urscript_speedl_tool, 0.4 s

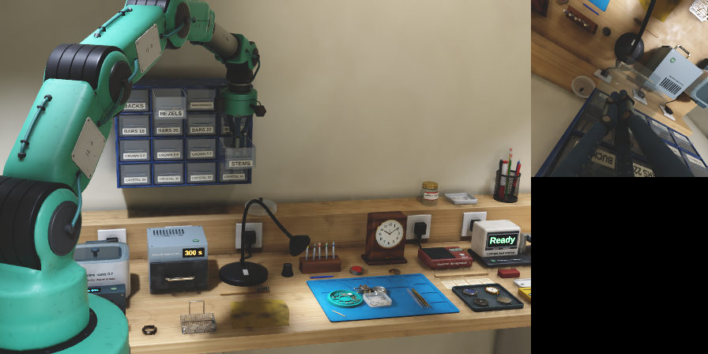R -68 504 1947, -2 100 9, -8 8 -99, 3. Camera 846, 1 28 96, 100 -2 0

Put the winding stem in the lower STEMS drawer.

speedl(in_tool([0.000, 0.000, 0.000, 0.00, 0.00, 0.00]), a=5)
rq_move(225)
